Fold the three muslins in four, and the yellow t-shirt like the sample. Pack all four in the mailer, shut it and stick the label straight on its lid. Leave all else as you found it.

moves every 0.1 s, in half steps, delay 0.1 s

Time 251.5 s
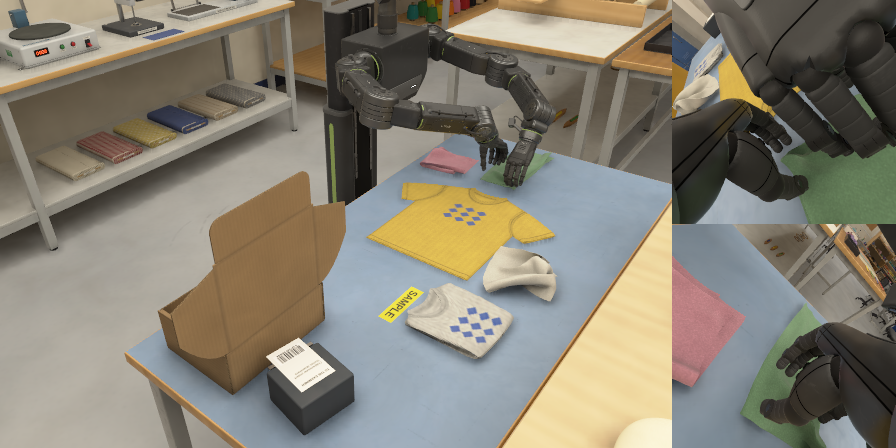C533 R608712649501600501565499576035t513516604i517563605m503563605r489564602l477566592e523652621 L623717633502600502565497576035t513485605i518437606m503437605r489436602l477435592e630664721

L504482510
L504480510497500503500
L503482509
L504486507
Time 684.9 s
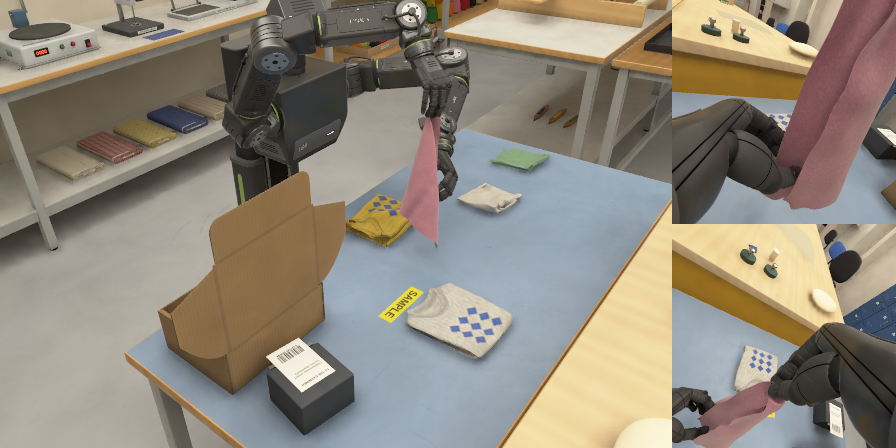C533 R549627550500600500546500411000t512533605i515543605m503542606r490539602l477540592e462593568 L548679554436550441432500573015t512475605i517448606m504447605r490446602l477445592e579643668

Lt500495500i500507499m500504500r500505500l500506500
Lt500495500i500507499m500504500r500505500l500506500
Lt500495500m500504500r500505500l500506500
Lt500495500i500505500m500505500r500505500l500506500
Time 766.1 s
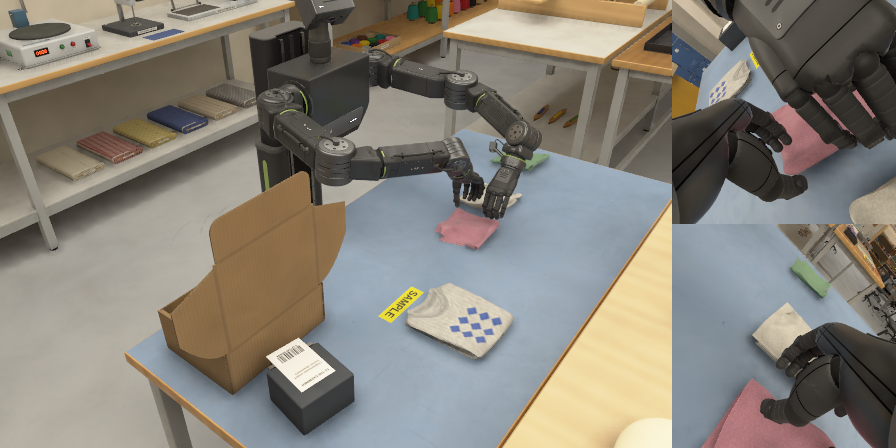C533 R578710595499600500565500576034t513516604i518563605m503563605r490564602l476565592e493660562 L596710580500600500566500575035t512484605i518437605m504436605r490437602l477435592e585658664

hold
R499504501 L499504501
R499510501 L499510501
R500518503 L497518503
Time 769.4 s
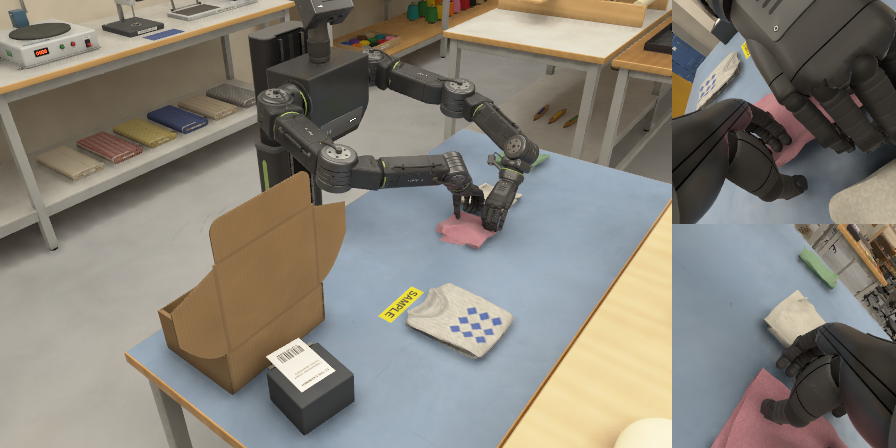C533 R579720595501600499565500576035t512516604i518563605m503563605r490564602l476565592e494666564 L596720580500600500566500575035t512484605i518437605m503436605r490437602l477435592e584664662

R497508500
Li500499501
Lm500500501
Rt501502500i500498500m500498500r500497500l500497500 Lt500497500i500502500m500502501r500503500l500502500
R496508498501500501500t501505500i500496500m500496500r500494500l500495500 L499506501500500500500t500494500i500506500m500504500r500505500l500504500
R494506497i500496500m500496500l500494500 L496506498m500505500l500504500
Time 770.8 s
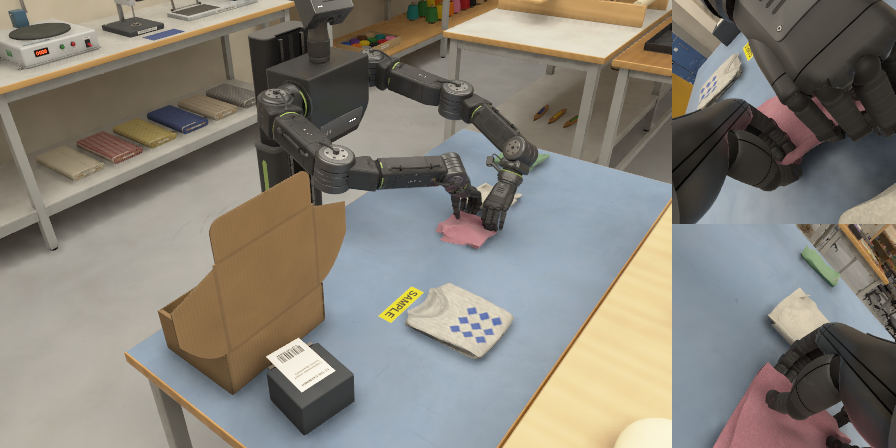C533 R577720593500600499565501576014t512526604i518552605m503552605r490548603l477551592e492666563 L594720578499600499566501576010t512472605i517449606m503449605r490450602l477447592e582664660

R493506496i500495500m500495500r500494500l500495500 L494506497t501493499i500501499m500505500r500505500l500506500
R493506496t500502501i500495500m500495500r500495500l500495500 L494506497m500505500r500505500l500506500
Rt500503501i500494500m500495500r500495500l500495500 Lt501493499m500504500r500505500l500506500
Rt500504500i499493499m500494499l500495500 Lt501493499m500504500r500505500l501505500
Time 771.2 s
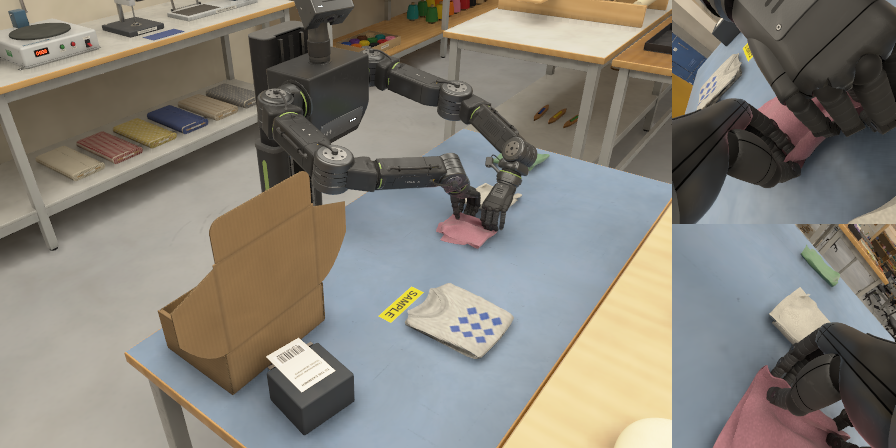C533 R577720592500600499565501576007t512529604i518548606m503548605r489542603l477545592e491666562 L593720577499600499566501576004t512470605i518452605m503455605r490456602l476455592e581664659

Rt500506500i499492499m500494500 Lt501496499m500499500r500501500l501502500
R497508497t501503499i500492498m501493499 Lt501489496i500504499m500502499
R497506497t501508498i500494498m501497498 Lt502481493i500508497m500504498
Rt502518495i499491497m501495497 Lt503477491i499510497m500506498
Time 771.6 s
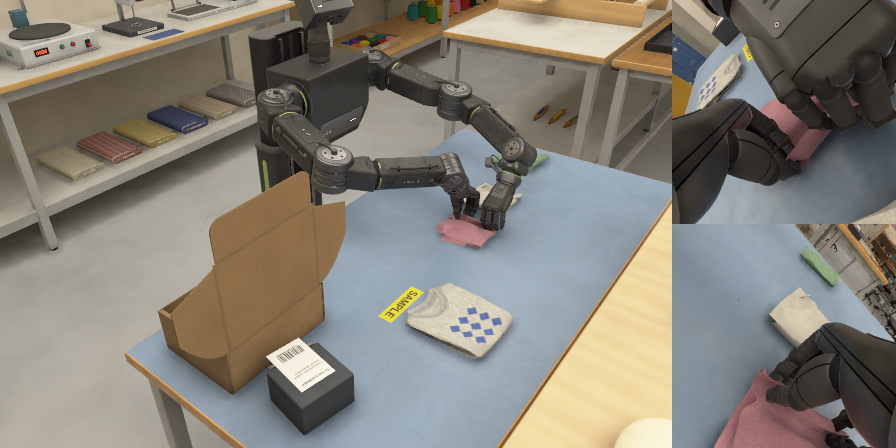C533 R577719592500600499565501576004t512528606i518544606m503544607r489539603l476540592e491666562 L593720577499600499566501576002t512469605i518452605m503456605r490460602l477459592e581664659

Rt503525491i498488495m500493496 Lr500501500
Rt503526490i498488495
Li500509496
hold
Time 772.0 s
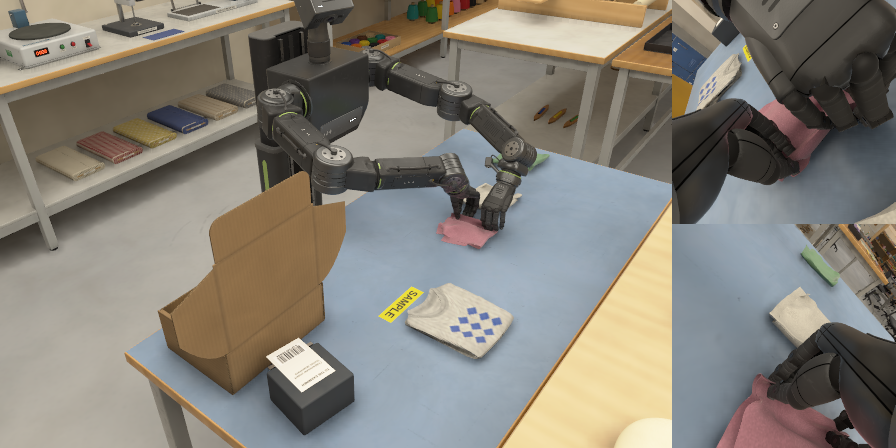C533 R576719592500600499565501576000t512531605i517542605m502543605r489539603l476540592e491666562 L593720576499600499566501575000t511468605i517454605m503457605r490459603l477459592e581664659

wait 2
R497502500 L499500501
R497496500 L499496501
R497490497 L497488500
R496482498 L497480500t503478491
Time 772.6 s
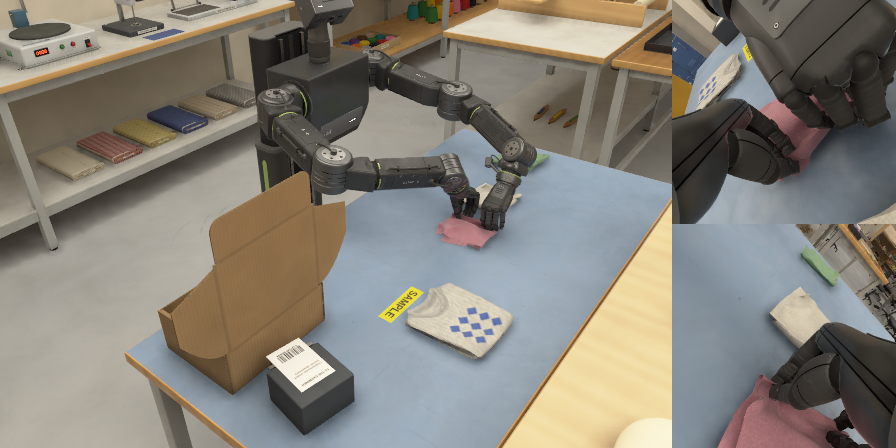C533 R576719591500600499565501576000t510532605i514542605m502542605r489538603l476540592e491665562 L593720576499600500566501575000t512467605i517453605m503456605r490459603l477459592e581664659

R494474500501500499500 L494472500
R493470498 L494470500
R494468497 L494468500
R494470497 L496468498
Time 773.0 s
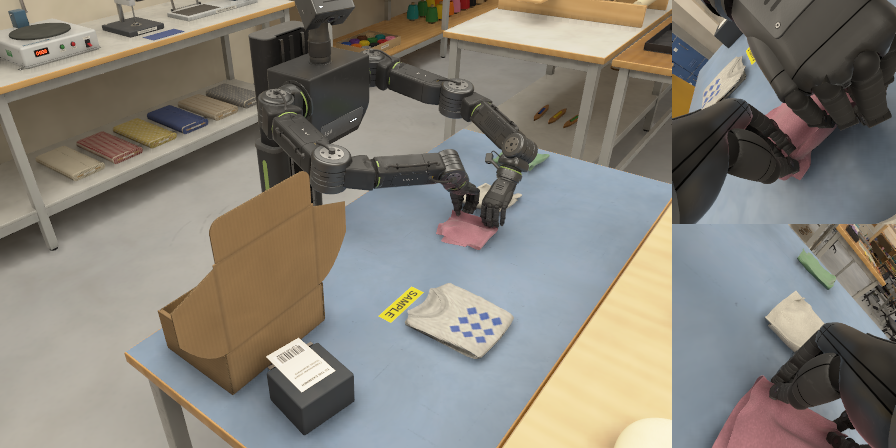C533 R576716591500600500565500576000t510532605i514542605m502542605r489538603l476540592e490664561 L593716576499600500566501576000t512467605i518453605m502456605r490460603l477459592e582662659

R496472498 L496470498
R496476498 L494474500
R496478498 L494478500501500499500
R497482500 L496482501
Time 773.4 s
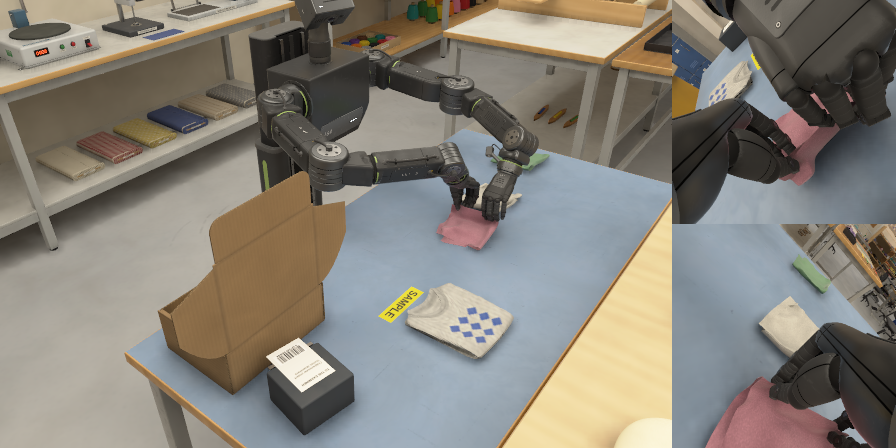C533 R575711590500600500565500576000t510532605i514542605m502542605r489538603l476540592e489662560 L592711575499600500566501575000t512466605i518453605m502456605r490460603l477459592e582660659

hold
hold
hold
hold
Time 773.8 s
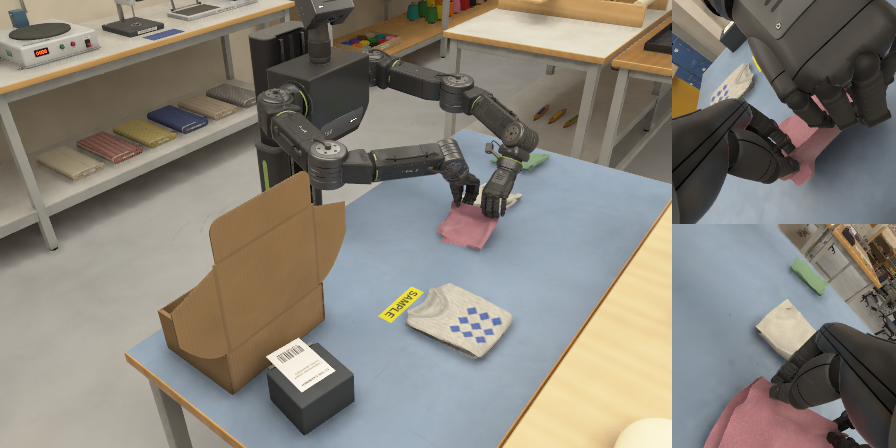C533 R575708590500600500565500576000t510532605i514542605m502542605r489538603l476540592e488661560 L592708575500600500566500576000t512466605i518453605m502456605r490460603l477459592e582658659

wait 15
R494488497 L494486500
R490474493500502500500 L490474495
R483458488e490478493 L485458490
R479448487e486472491 L479448487
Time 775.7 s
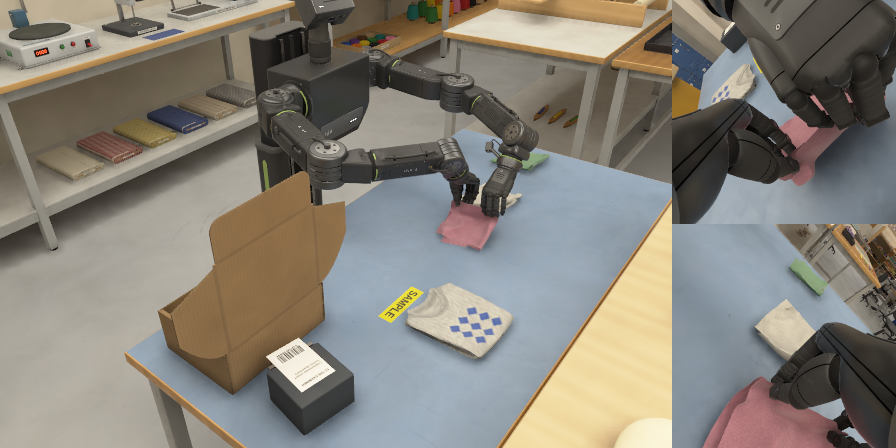C533 R575707589500600500566500576000t510532605i514542605m502542605r489538603l476540592e488660559 L592707574500600500566500575000t512466605i518453605m502456605r490460603l477459592e581657658

R475440485e482470490 L474438486497500500500
R471434483e475472488 L471434486
R467430485e473470489 L468430486
R465430486 L464430487
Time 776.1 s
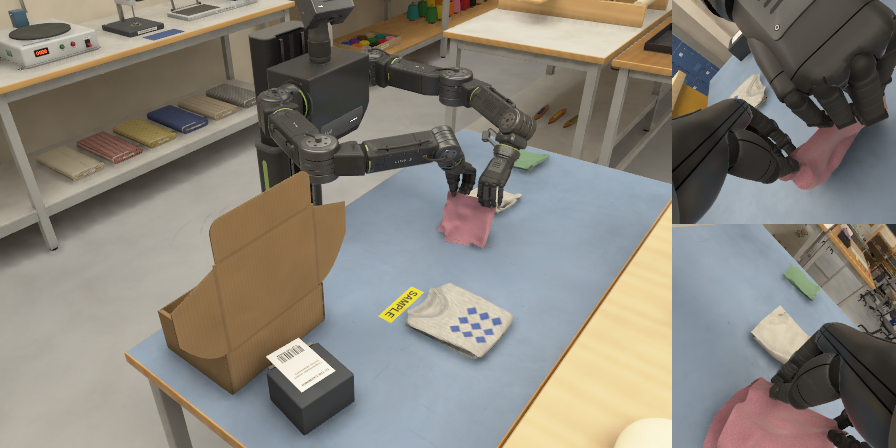C533 R570697586500600500566500575000t510532605i514542605m502542605r489538603l476540592e483655557 L588697571500600500566500576000t512466605i518452605m502456605r490460603l477459592e580652657

R459432489 L458432490
R458434493 L455432493e489460494
R453436497 L453434497
R452436498 L453436500
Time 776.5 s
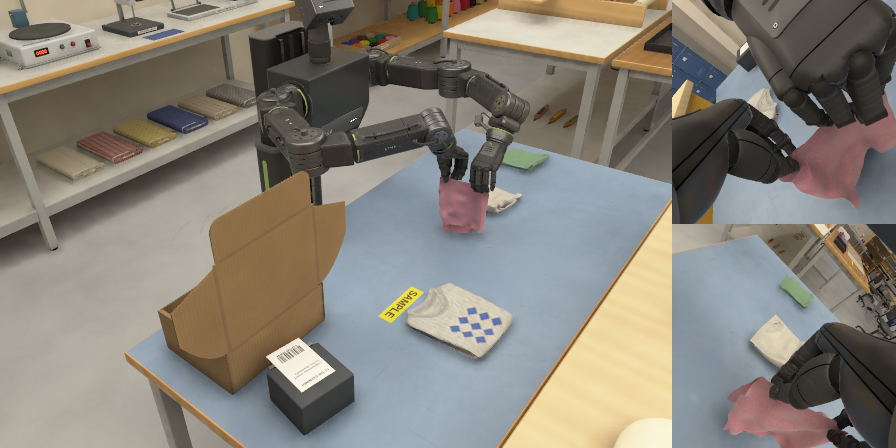C533 R564684583500600500566500575000t510532605i514542605m502542605r489538603l476540592e477649555 L581684568500600499566500576000t512466605i518453605m502456605r490460603l477459592e579645656

R452436498 L452436501499500499500
R453436500e466466496 L452436501497500497500
R453436503e466454499 L452434504496500496500
R455434504e466450502 L453434506493500493500
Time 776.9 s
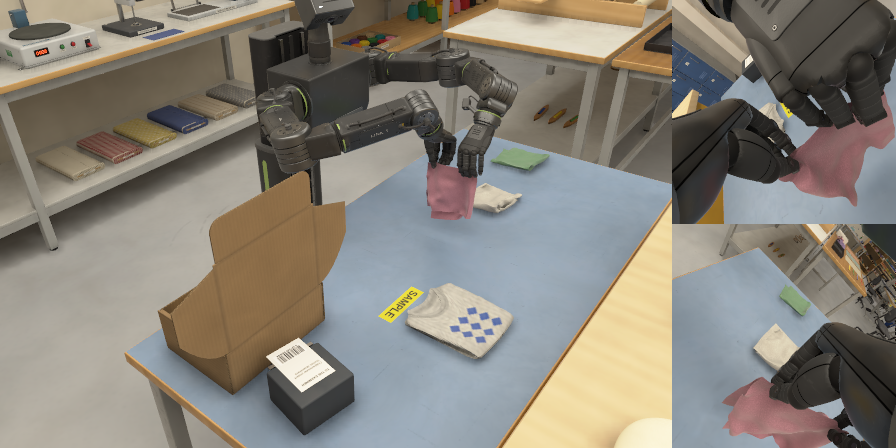C533 R555673583501600500566500575000t510532605i514542605m502542605r489538603l476540592e470645554 L572673568501600499565500576000t512466605i518453605m502456605r490460603l477459592e578638657

R456434506e465452503 L453434508492500491500
R456434506e466458505 L456436508492500491500
R459438506e469458507 L459440509493500493500
R463444507e471462508 L462446509493500493500
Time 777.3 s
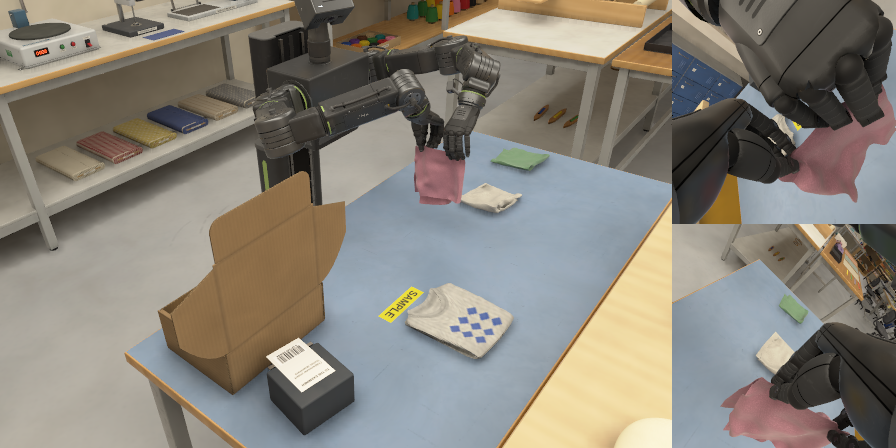C533 R547661583501600500566500575000t510532605i514542605m502542605r489538603l476540592e463636554 L564661568507600495565500576000t512466605i518453605m502456605r490460603l477459592e578630660

R469454507e479472506 L467454509
R476464506e484484504 L476464509494500497500
R486480505e494492503 L486478505
hold
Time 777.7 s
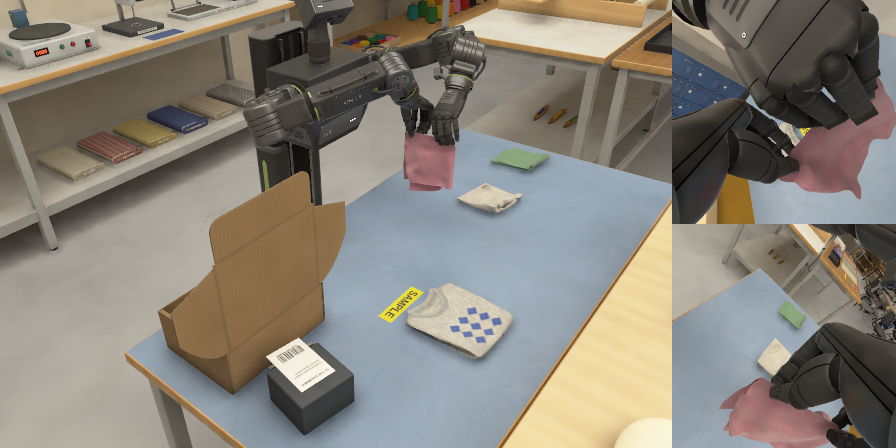C533 R541653584500600500566500575000t510532605i514542605m502542605r489538603l476540592e458630555 L558653569510599491565500576000t512466605i518453605m502456605r490460603l477459592e576624661

hold
hold
hold
hold
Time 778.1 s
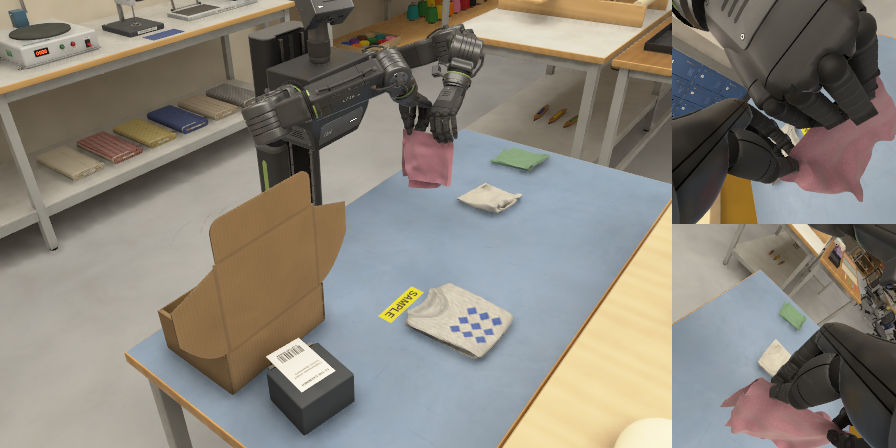C533 R540652584500600500566500575000t510532605i514542605m502542605r489538603l476540592e457630555 L557651569510599490565501576000t512466605i518453605m502456605r490460603l477459592e576624661

hold
R500498506 L501498504
hold
hold
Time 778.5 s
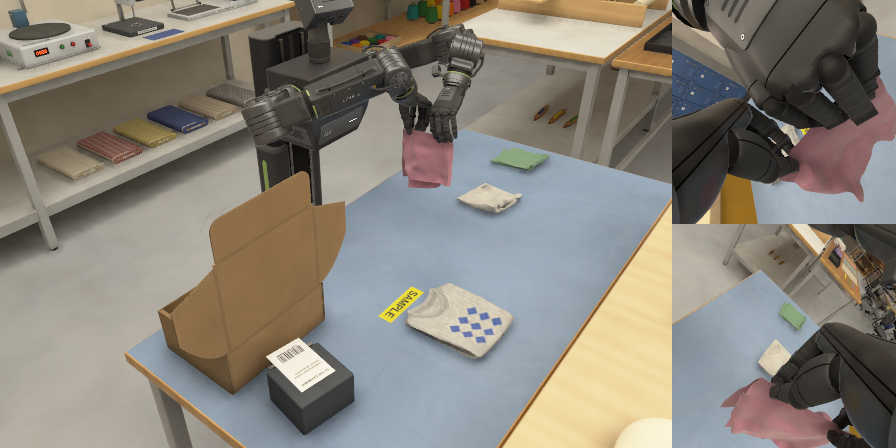C533 R540652584500600500566500575000t510532605i514542605m502542605r489538603l476540592e457630555 L557651569510599490565501576000t512466605i518453605m502456605r490460603l477459592e576624661

L501500504
hold
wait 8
B499497500
B497489500
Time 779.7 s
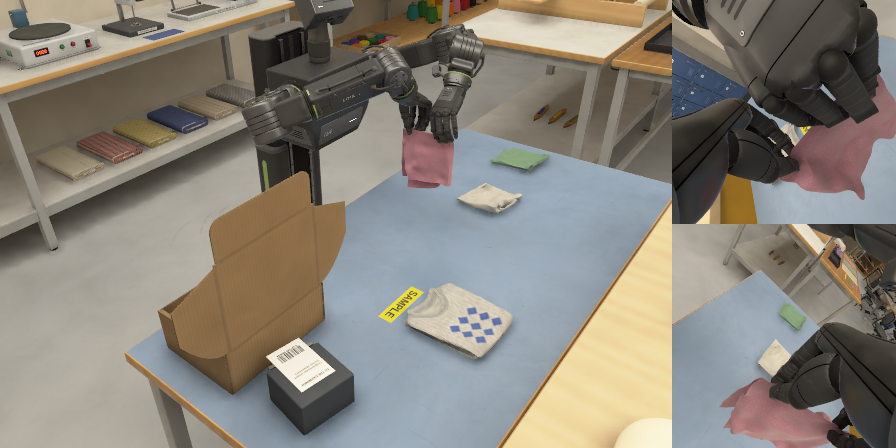C533 R540651584500600500566500575000t510532605i514542605m502542605r489538603l476540592e457630555 L558652569510599490565501576000t512466605i518453605m502456605r490460603l477459592e576624662

B493478500
B490468500
B488459500
L493498498 B486451499
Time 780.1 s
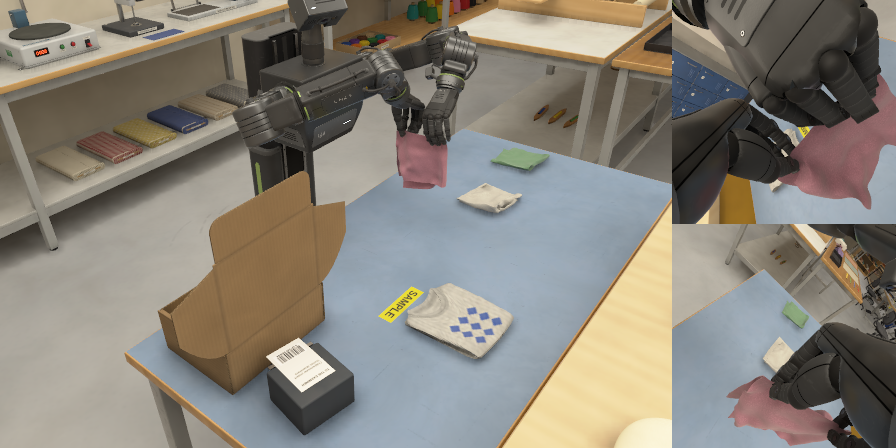C533 R534651580500600500566500575000t510532605i514542605m502542605r489538603l476540592e449630550 L551651565510599490565501576000t512466605i518453605m502456605r490460603l477459592e569624657

B483446499
B482442500
B482439500
B482439499
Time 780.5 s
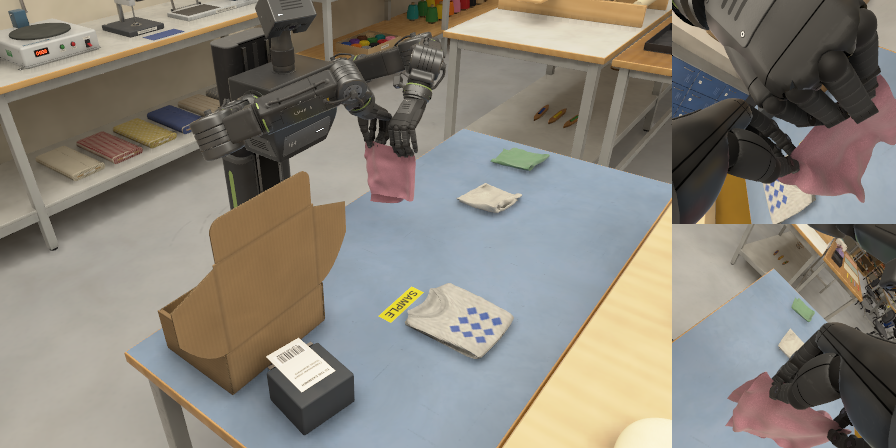C533 R512651566500600500566500575000t510532605i514542605m502542605r489538603l476540592e429630538 L529651551510599490565501576000t512466605i518453605m502456605r490460603l477459592e548624644

B482440499
B483443499
B484448500
B486455500
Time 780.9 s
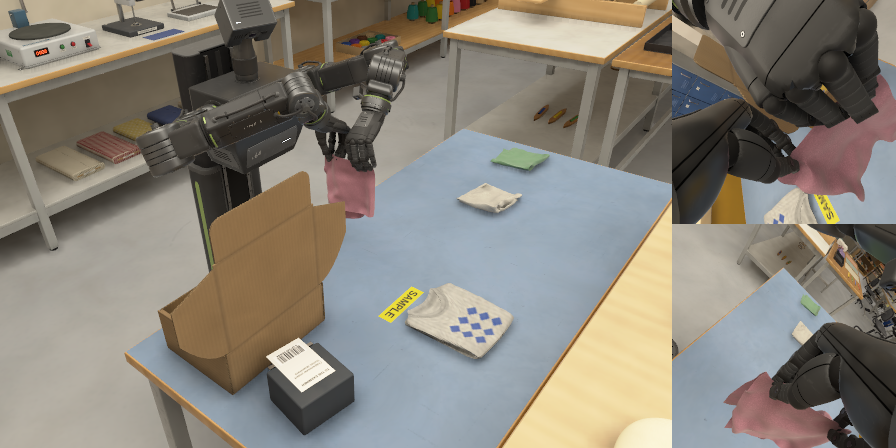C533 R488651551500600500566500575000t510532605i514542605m502542605r489538603l476540592e406630523 L506651536510599490566500575000t512466605i518453605m502456605r490460603l477459592e525624629

B489463500
L503498506500500500500 B492472499
B494482500
B497492500
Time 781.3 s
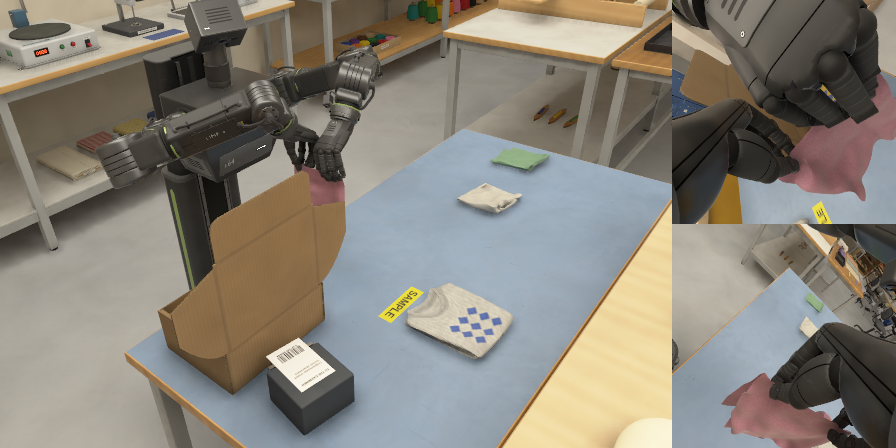C533 R473651542500600500566500575000t510532605i514542605m502542605r489538603l476540592e391629514 L491651527510599490566500575000t512466605i518453605m502456605r490460603l477459592e510624620

B500495500
B501489500
B500479500
B500470500
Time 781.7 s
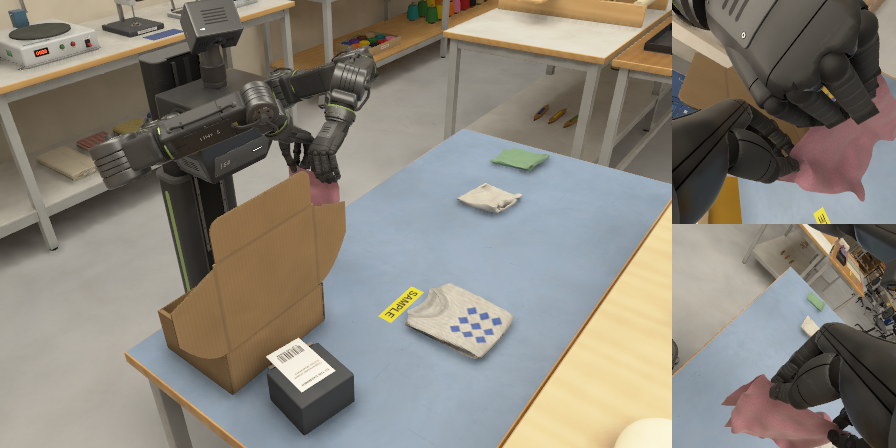C533 R472651540500600500566500575000t510532605i514542605m502542605r489538603l476540592e388630511 L489651525510599490566501575000t512466605i518453605m502456605r490460603l477459592e507624617

B500462500
B500454500
B500448500
B500444500
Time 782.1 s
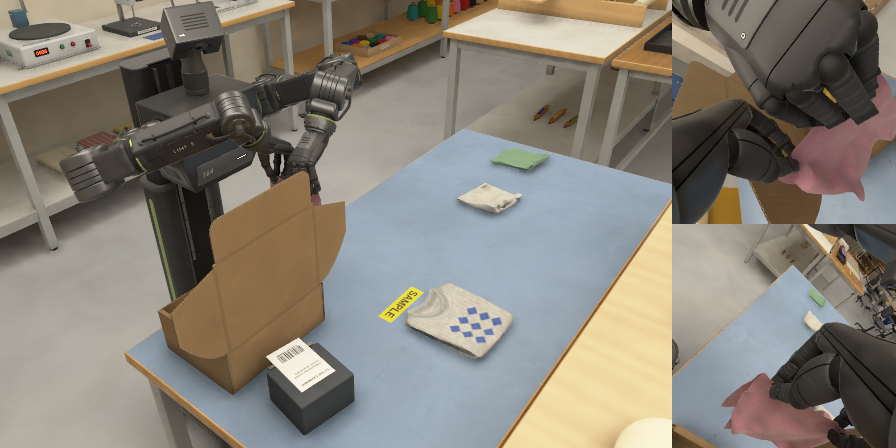C533 R460651527500600500566500575000t510532605i514542605m502542605r489538603l476540592e377630499 L477651512510599490566500575000t512466605i518453605m502456605r490460603l477459592e496624604

B500441500
B500439500
B500438499
B500438499
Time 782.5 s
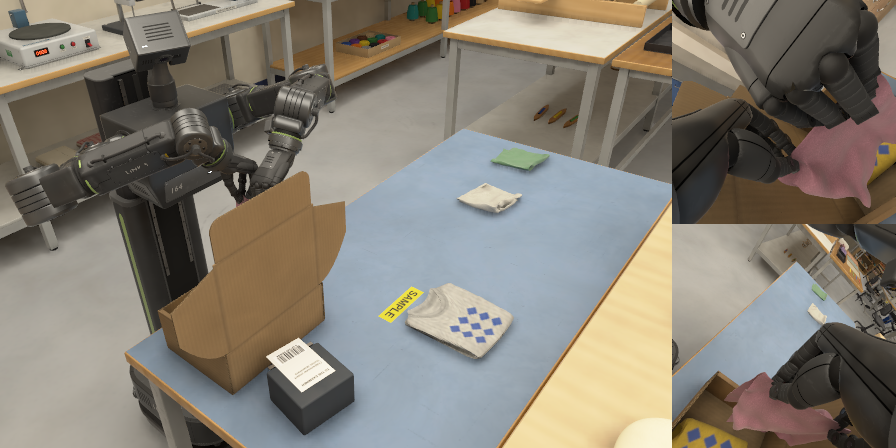C533 R443651508500600500566500575000t510532605i514542605m502542605r489538603l476540592e360630479 L460651493510599490566500575000t512466605i518453605m502456605r490460603l477459592e479624585

B500440500
B500444500
B500449500
B500455500
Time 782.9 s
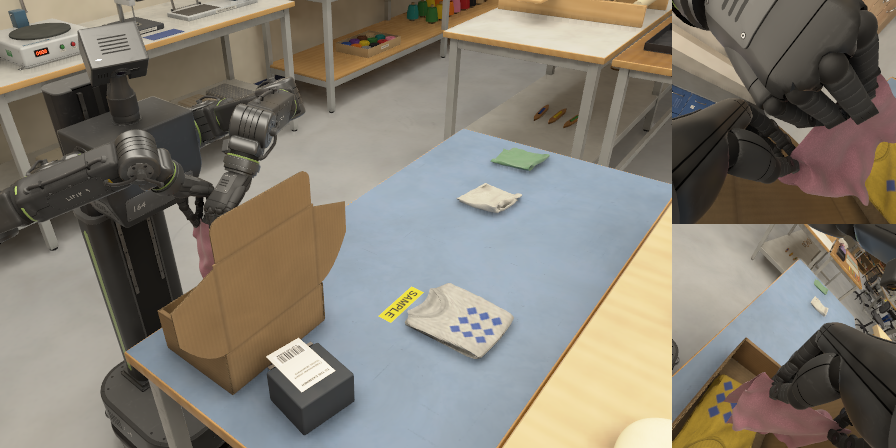C533 R426652487500600500566500575000t510532605i514542605m502542605r489538603l476540592e343630460 L443651473511599491566500575000t512466605i518453605m502456605r490460603l477459592e462624565

B500462500
B500470500
B500478500
B500487500
